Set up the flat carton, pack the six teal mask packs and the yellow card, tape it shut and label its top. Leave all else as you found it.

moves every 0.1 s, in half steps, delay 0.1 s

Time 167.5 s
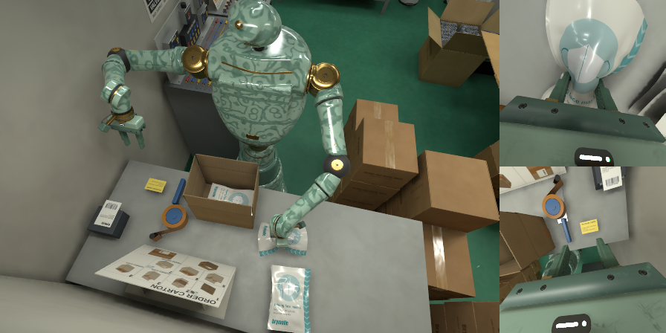C561 R387700388494597475403500523050e368667467 L530786319509600501501501400046e573697361

L501506499499500501490
L501506499500500500490
L503506497499500499490
L501506499499500499490
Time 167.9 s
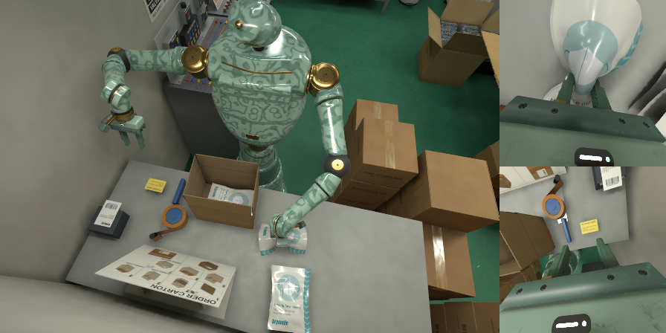C561 R387700388494597475403500523050e368667467 L530786319509600501502501400030e572697361

L503506500499500501490
L503506500499500501490
L503506500500500500490
L501506499499500499491
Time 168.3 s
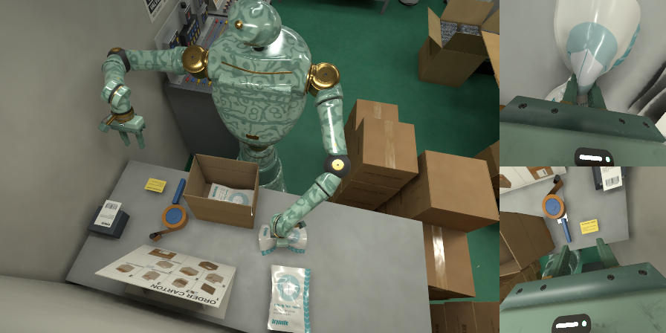C561 R387700388494597475403500523050e368667467 L530786319508600501502500400019e573697361

L501506499499500499491
L501506499500502500492
L503506500500502500493
L501500499499500501493
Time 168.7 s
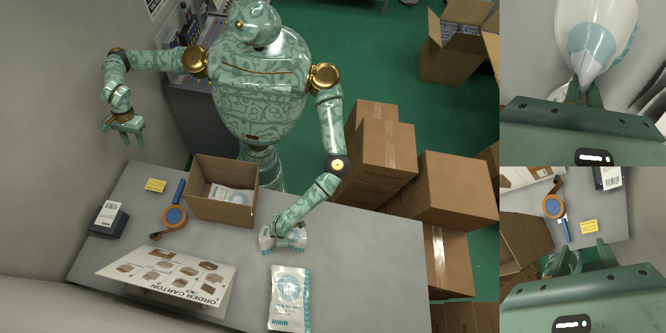C561 R387700388494597475403500523050e368667467 L530785319509600501501501400013e573697361

L503490497499500501493
L503478497500500500494
L501462501
L500440503
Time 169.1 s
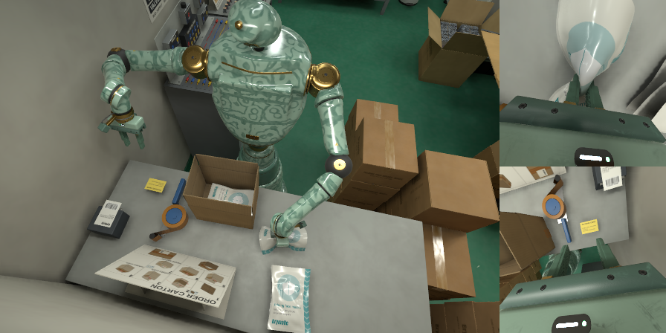C561 R387700388494597475403500523050e368667467 L530782319509600501501500400012e575694360

L501428501
L501448501
L501478501
hold
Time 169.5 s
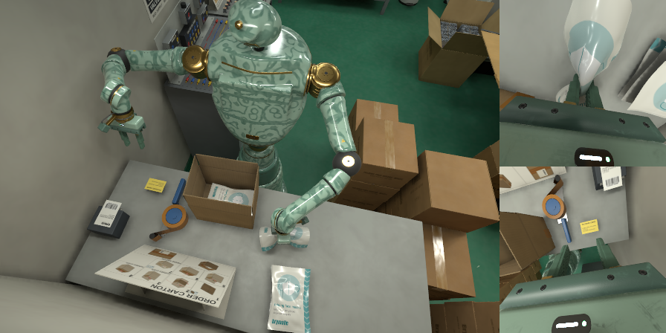C561 R387700388494597475403500523050e368667467 L530771319508600500501500400012e579688359

hold
hold
hold
hold
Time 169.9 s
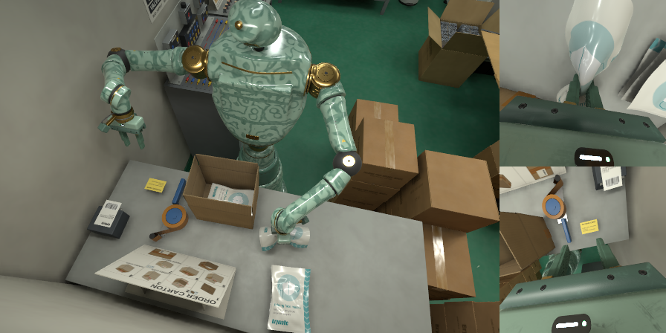C561 R387700388494597475403500523050e368667467 L530771319509600501501501400012e579688359

L500500500
hold
hold
hold
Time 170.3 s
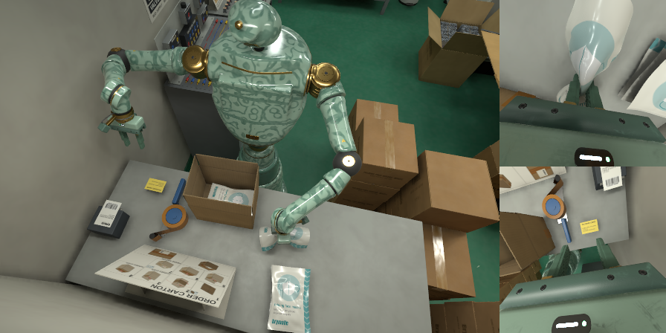C561 R387700388494597475403500523050e368667467 L530771319509600501501501400012e579688359

hold
hold
hold
hold
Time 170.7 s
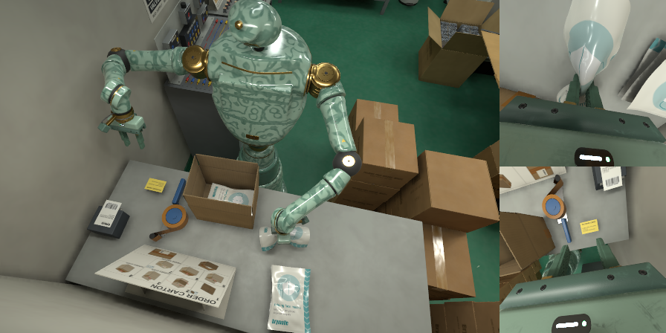C561 R387700388494597475403500523050e368667467 L530771319509600501501501400012e579688359

hold
hold
hold
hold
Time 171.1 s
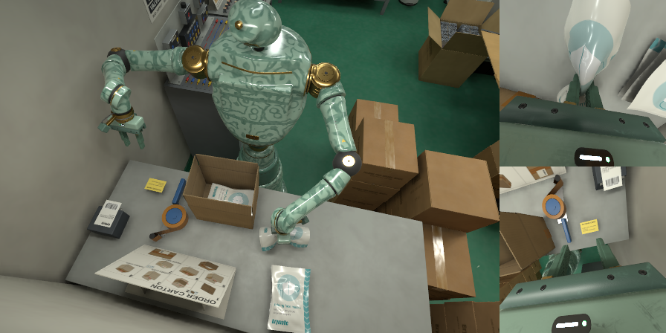C561 R387700388494597475403500523050e368667467 L530771319509600501501501400012e579688359

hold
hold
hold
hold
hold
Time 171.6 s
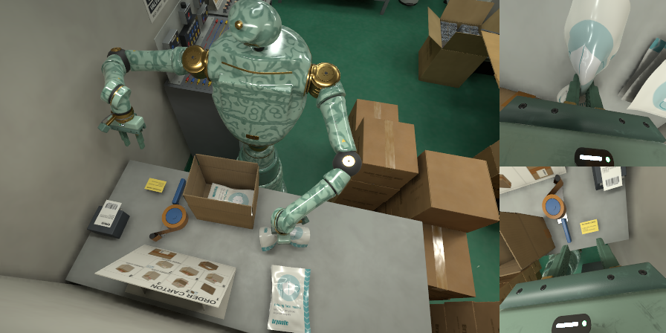C561 R387700388494597475403500523050e368667467 L530771319509600501501501400012e579688359

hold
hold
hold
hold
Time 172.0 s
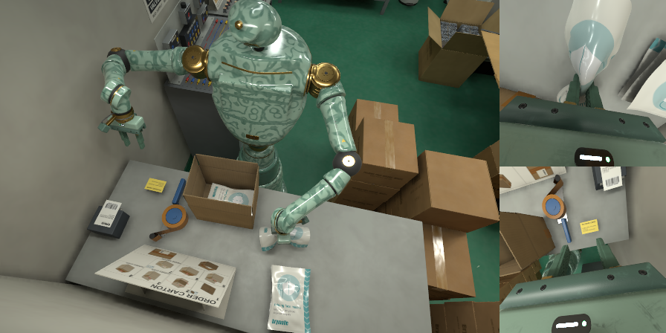C561 R387700388494597475403500523050e368667467 L530771319509600501501501400012e579688359

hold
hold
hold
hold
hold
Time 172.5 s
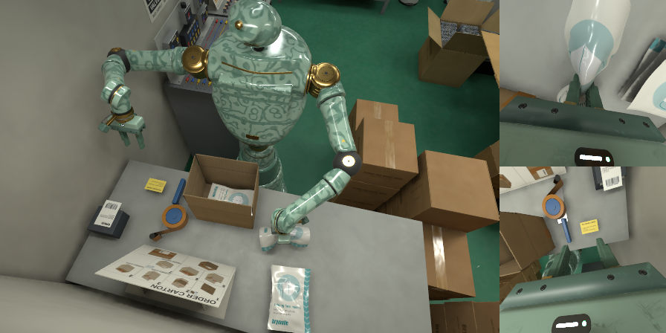C561 R387700388494597475403500523050e368667467 L530771319509600501501501400012e579688359

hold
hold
L510458482
L517416463500502500500
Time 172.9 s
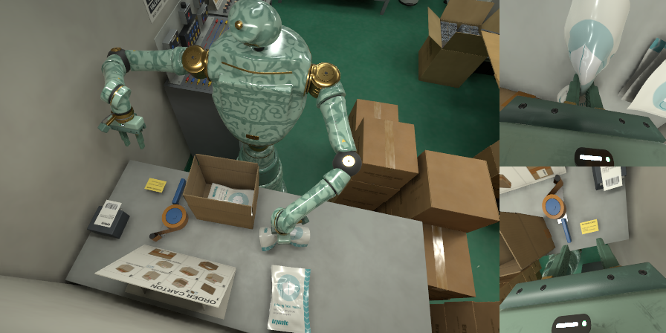C561 R387700388494597475403500523050e368667467 L530771319509600501501501400012e579687358

L515394455500504500500
L505394459
L492392463500504500500
L480394469500504500500
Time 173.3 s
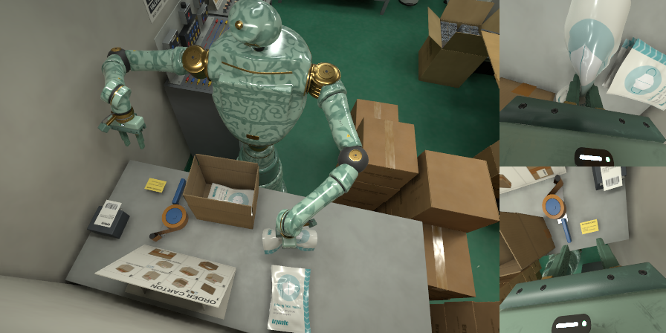C561 R388700388494597475403500523050e368667467 L533752311508600500499500400012e580677357

L471396476499504499500
L459396484499504499500
L449400494500504500500
L441404502500504500500
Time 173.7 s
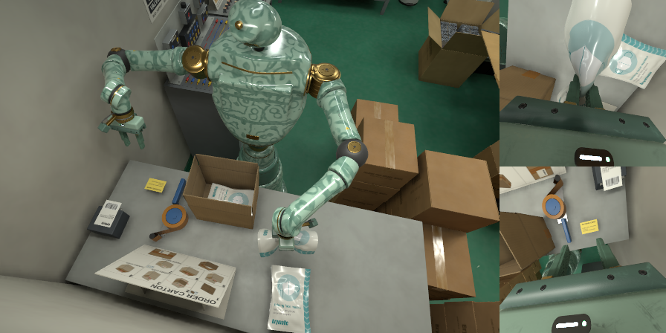C561 R387700388494597475403500523050e368667467 L527730305509600500497500400012e574665355

L435410516500504500500
L432414528500504500500
L430424540500506500500
L427432552501506499500
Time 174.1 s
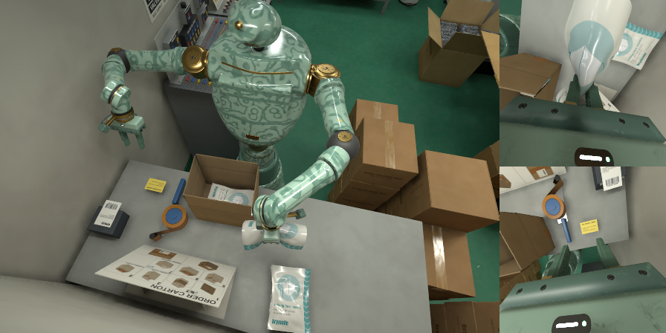C561 R387700388494597475403500523050e368667467 L513711307508600499494500400012e563654355

L429442564501504499500
L431450576500504500500
L437464584500506500500
L441476591
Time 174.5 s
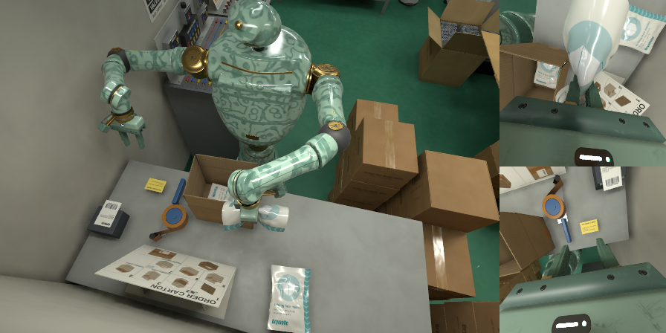C561 R387700388494597475403500523050e368667467 L498698320509600499490500400012e556647357

L444490597503504500500
L443502599501506501500
L443518596501506501500
L443530593
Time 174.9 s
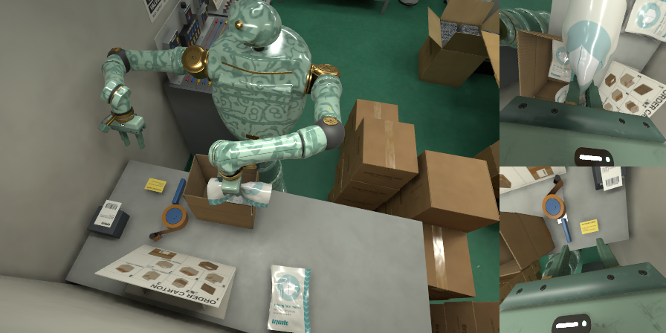C561 R387700388494597475403500523050e368667467 L485695339509600498486500401012e551644358

L440544584503504500500
L441556572
L461578544
L486596517
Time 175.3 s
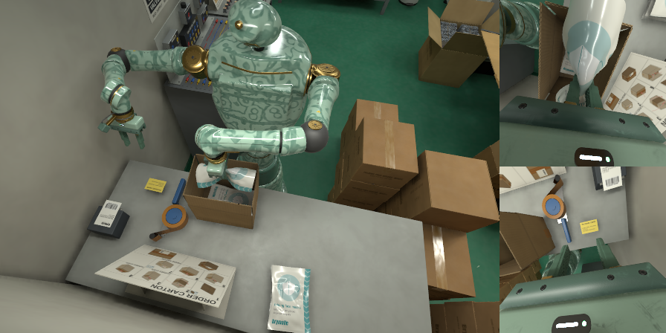C561 R387700388494597475403500523050e368667467 L473704357509600499484500401012e540650359

L500606500
L503606497
L501606499
L500606500
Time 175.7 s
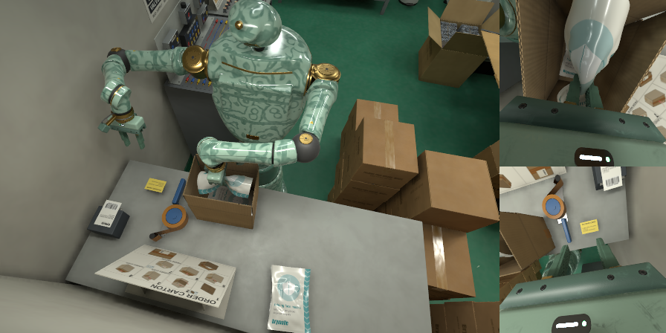C561 R388700388494597475403500523050e368667467 L471725359509600499483501401011e538664358

L500606500
L500606500
L501606499
L500602500
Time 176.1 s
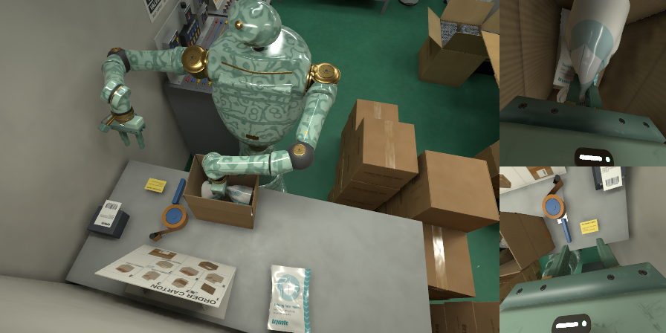C561 R387700388494597475403500523050e368667467 L471748359509600499483501401011e537678360

L500584500
L500560500
L500538500
L500524500499500501540
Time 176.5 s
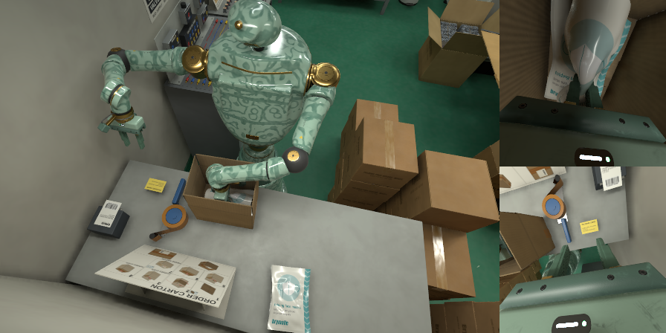C561 R387700388494597475403500523050e368667467 L471766359509600499483501401011e535689364

L500510500499500501540
L501502499500500500528
hold
hold
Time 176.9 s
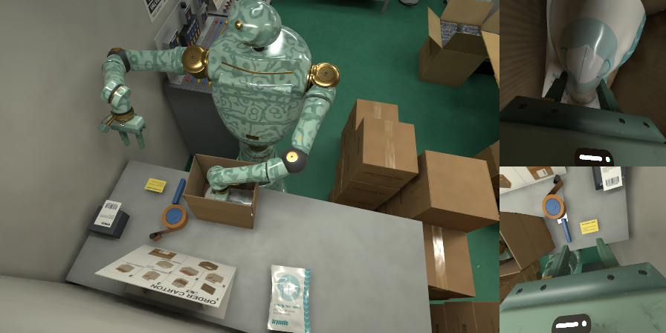C561 R387700388494597475403500523050e368667467 L471769359509600499483500401056e535691364

hold
hold
hold
hold
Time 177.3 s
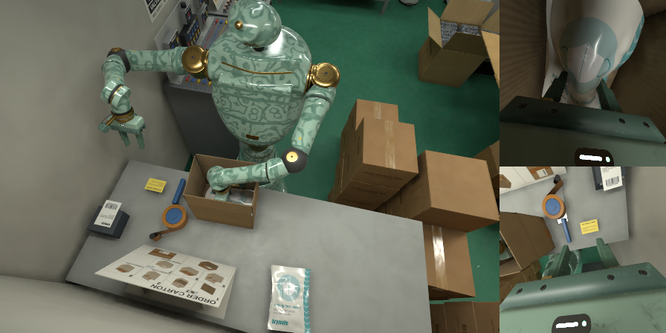C561 R387700388494597475403500523050e368667467 L471769359509600499483500401056e535691364

hold
hold
hold
hold
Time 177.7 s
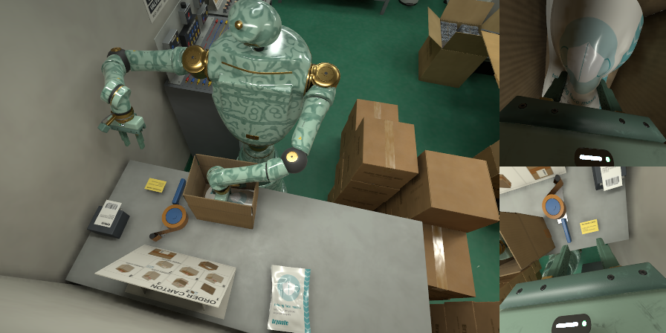C561 R387700388494597475403500523050e368667467 L471769359509600499483500401056e535691364

L501494501500500500540
L501486501500500500540
L501468501500500500530
L500448503
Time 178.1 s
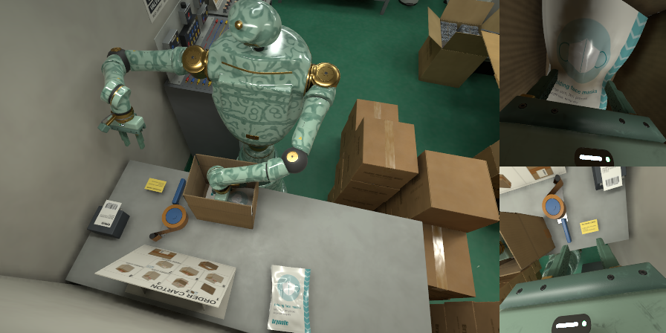C561 R387700388494597475403500523050e368667467 L471768359509600499483500401096e535690364

L499426501
L500410500
L503404500
L503404503
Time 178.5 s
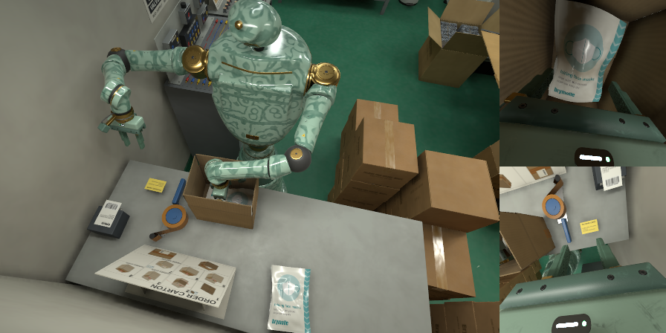C561 R387700388494597475403500523050e368667467 L471754359508600499483500401104e537682361

L501404501
L501404501e507448493
L501404501
L501404501
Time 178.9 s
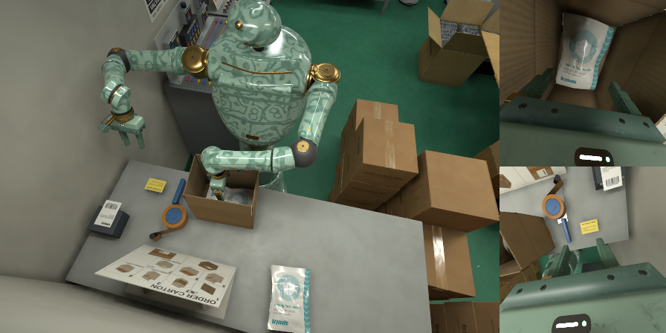C561 R387700388494597475403500523050e368667467 L471734359508600499483500401104e538670358

L500402500500502500500
L506408497500504500500
L537434478499514499500
L573464454499524496500
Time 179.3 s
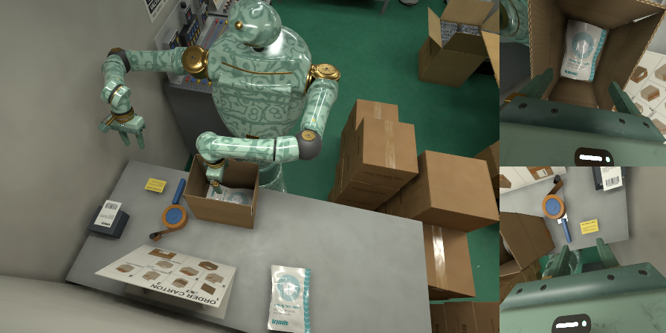C561 R387700388494597475403500523050e368667467 L471714358508600499482500402104e539657358

L592488440499530496500
L597500441497528497500
L597508444496526496500
L597512447496524496500
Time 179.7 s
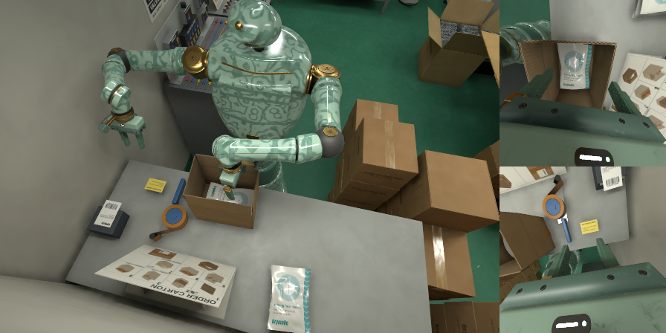C561 R388700388494597475403500523050e368667467 L488709348509599496464499407104e555652356

L595518448496524496500
L597522450497522494500
L597526450497522494500
L595528451496520496500
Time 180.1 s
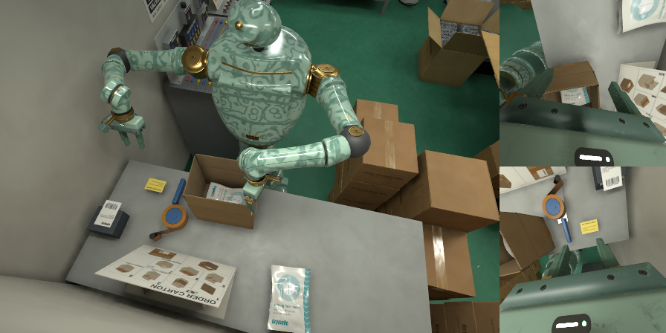C561 R387700388494597475403500523050e368667467 L509713337511599491448498415104e573652356

L595532454496520496500
L595534454497520494500
L594534453499520496500
L594534453499518496500
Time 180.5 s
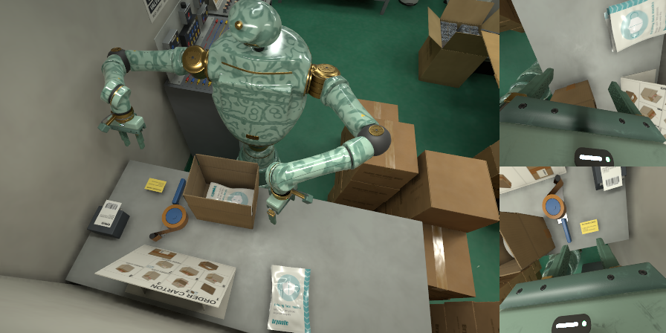C561 R387700388494597475403500523050e368667467 L529720327512598488435499424104e589654359

L592538454497518494500
L592540454496518496500
L592540454496520496500
L592540454497520494500
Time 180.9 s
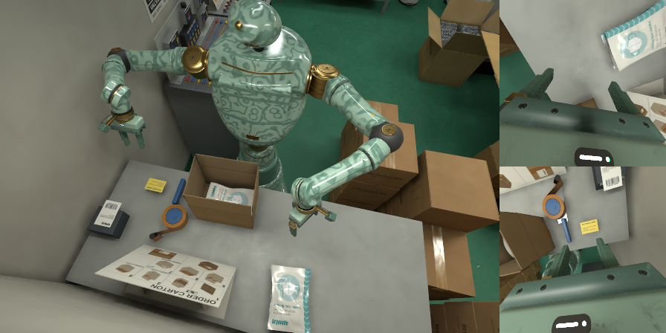C561 R387700388494597475403500523050e368667467 L551729316513598485424500435104e603659365

L589542454497516494500
L589544454496510496500
L588546453494506497500
L587546451493502499500
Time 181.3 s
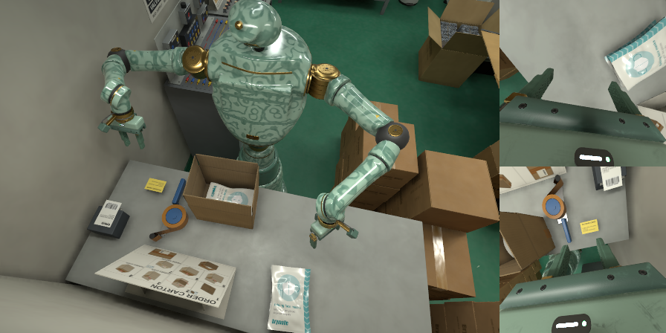C561 R387700388494597475403500523050e368667467 L567737308515597482418502443104e608663367

L585548450492500497500
L584548448492500497500
L578550446492500497500
L571548447492498497500
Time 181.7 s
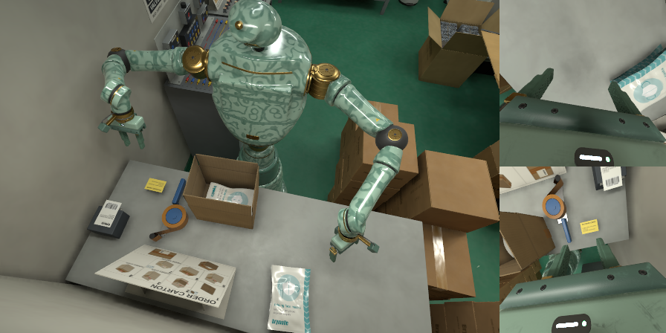C561 R387700388494597475403500523050e368667467 L588749296516596478417501444104e609671369

L544532465
hold
L497498497
hold
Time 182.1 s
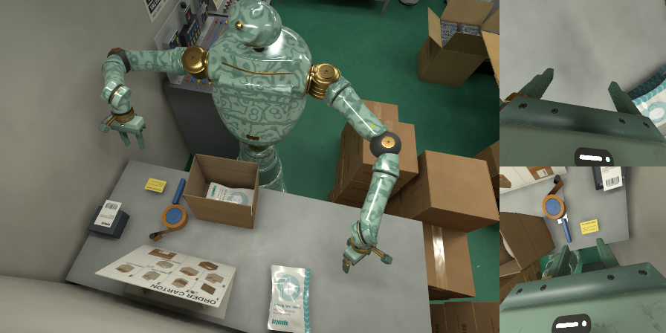C561 R388700388494597475403500523050e368667467 L596755290518595475417501444104e607674368

hold
B499503495
B497509486
B494517475
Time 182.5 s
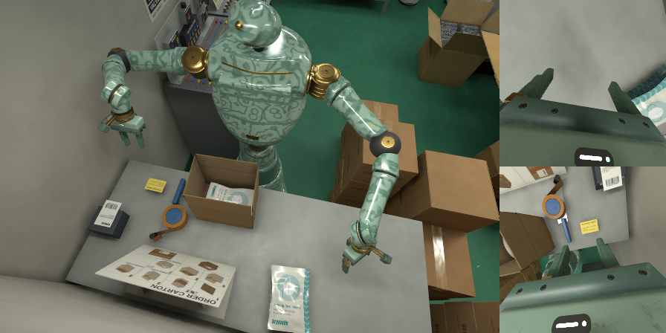C561 R387700388494597475403500524050e369667468 L595754290518595475417501444104e607674367

B492524465
B490529456
B489534448
B488539441
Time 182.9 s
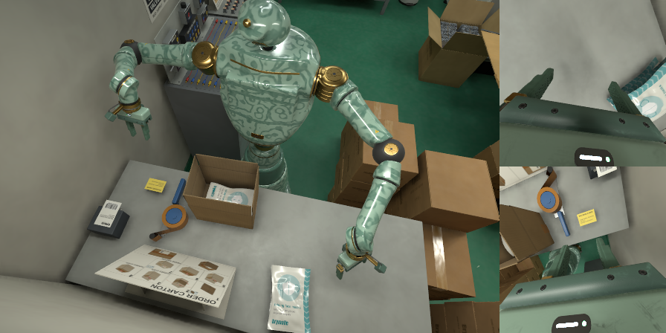C561 R391700401491597476406500533050e380667482 L589754283515595473412500452104e608674359

B487544435
B486546431
B486547429
B486548429
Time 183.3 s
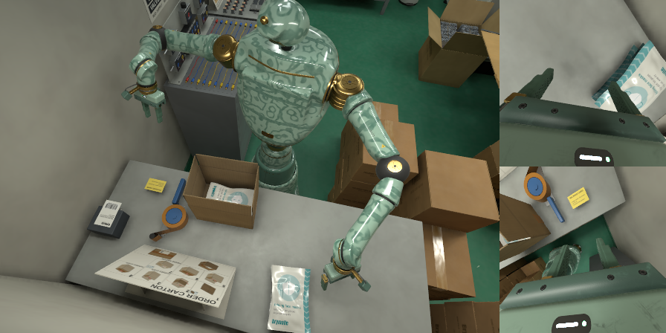C561 R402700424487597478413500550050e406667505 L574754271510595471405500469104e607674342

B486547430
B486545433
B487542438
B488538444
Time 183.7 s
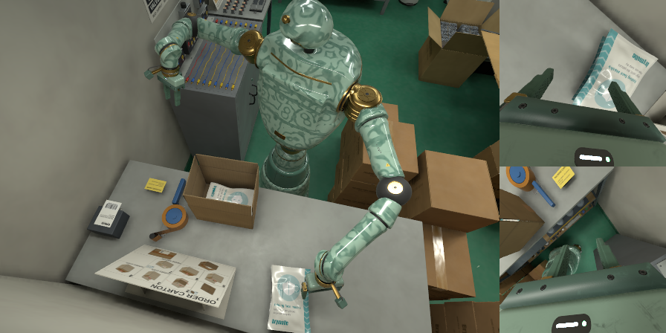C561 R420700448482597481427500568050e446667528 L554754261503595469400500491104e601674321

B490532451
B492527459
B493521469
B495514480
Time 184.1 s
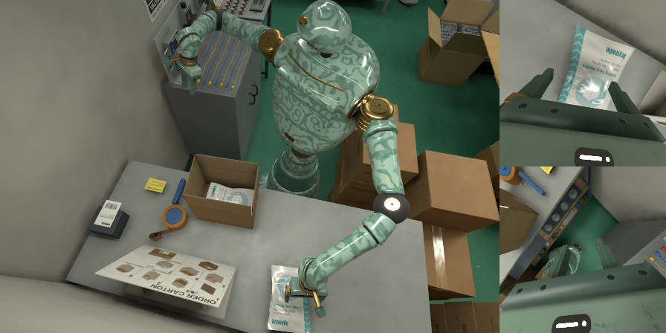C561 R432700460480597483436500576050e464667535 L541754257499595469400500504104e596674313

B498506490
hold
hold
hold
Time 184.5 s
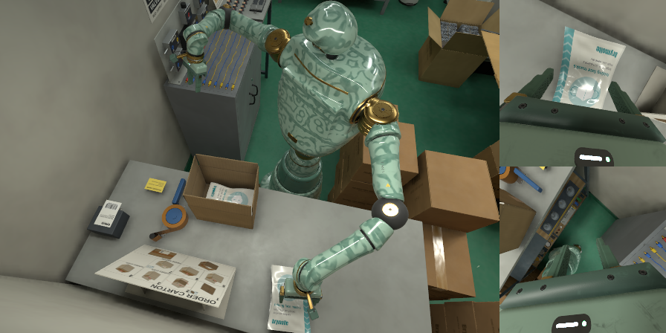C561 R436700463479597484439500579050e471667537 L537754257498595469400500508104e595674310

hold
L493534504
L483568508
L477578511500502500500
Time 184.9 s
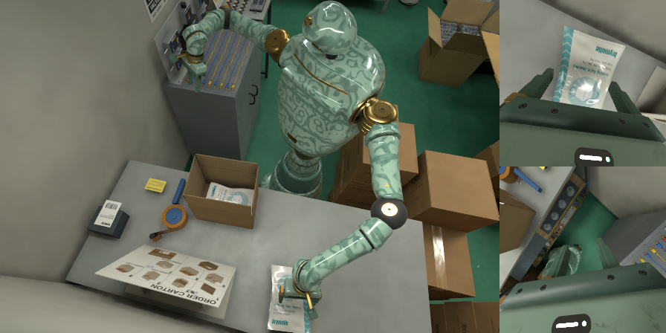C561 R436700463479597484439500579050e470667537 L537756257498595469400500508104e593676310

L479566510
L489564506
L497566503
L500550500
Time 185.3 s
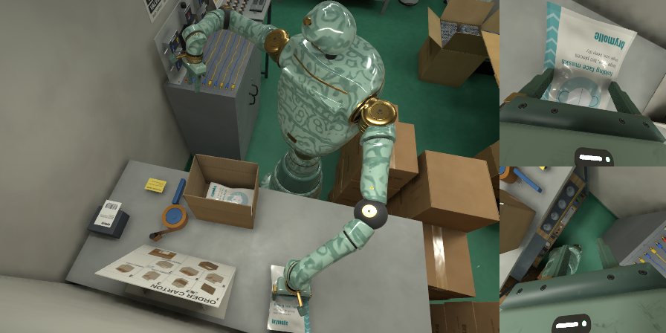C561 R436700463480597484439500579050e470667537 L533773259498595470400500509104e584687315

L500528500
L500514500
L500512500499500501490
L500512500500500500490
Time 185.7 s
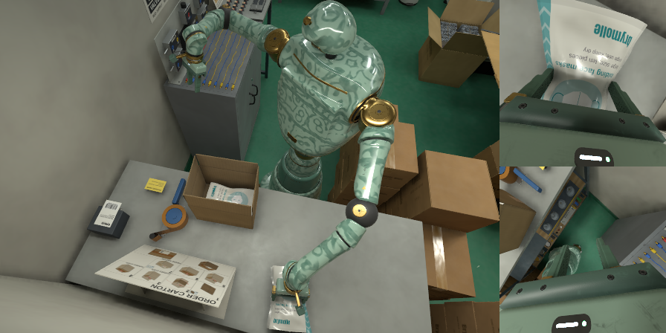C561 R436700463480597484439500579050e470667537 L533778259498595469400500509104e582690316

L500510500501500501490
L500506500501500501490
L499502501501500501490
L499502501501500501490
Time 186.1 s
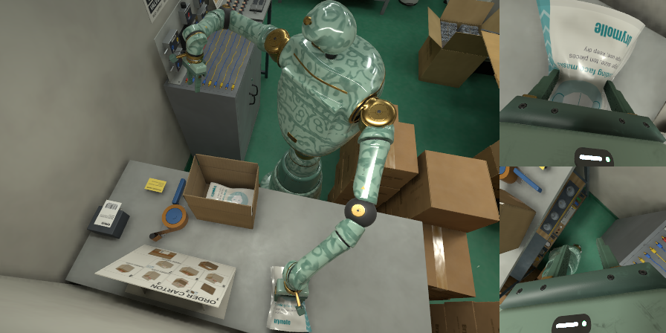C561 R436700463480597484439500579050e470667537 L533779259498595469400500508086e582691316

L499500501501500501490
L499498501500500500490
L499494501499500501490
L499484501500502503490
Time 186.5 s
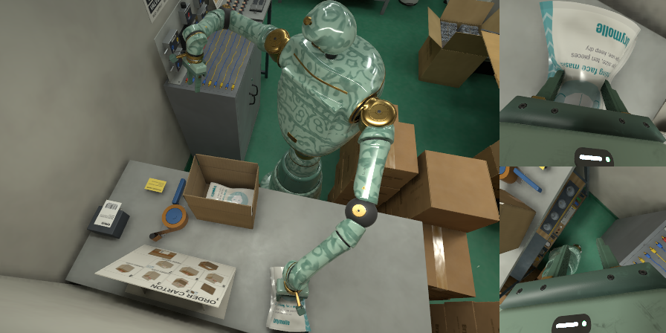C561 R436700463480597484439500579050e470667537 L533779259498595469400501508071e582690316

L500468500501502501490
L500442500501500501490
L500426500500500500490
L501444501500500500490
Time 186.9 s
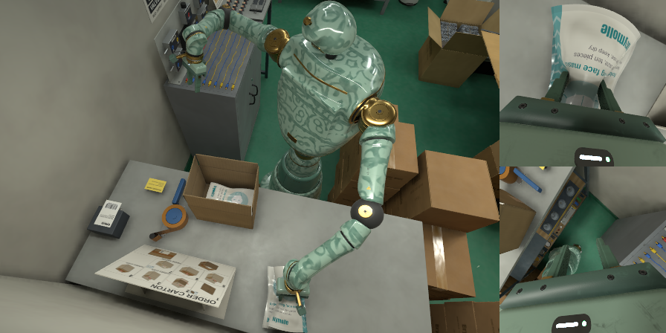C561 R436700463480597484439500579050e470667537 L533772259497595469400500509054e586685314

L501476501500500500490
L501496501500500500490
L500500500500500500490
L500500500503500500490
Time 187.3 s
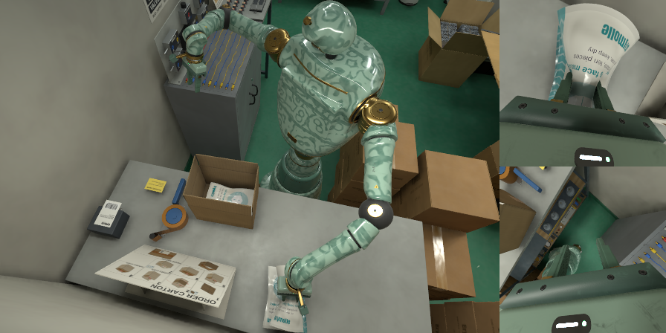C561 R436700463480597484439500579050e470667537 L533765259497595469400500509034e589681312

L501498501501500501490
L501498501500500500490
L501498499499500499490
L500500500500500500490
